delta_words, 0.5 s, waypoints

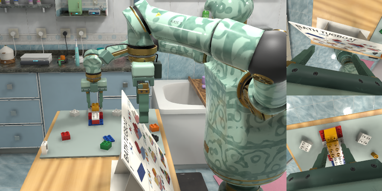R -215 557 1367, 0 100 1, 99 0 13, 42. L -2 305 731, 1 100 0, -7 1 100, 110. Base. Camera 619, 0 35 94, 100 0 0

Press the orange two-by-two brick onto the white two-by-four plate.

R right 8 up 30 near 5 tipaway 0 close 1 L right 0 B500500500
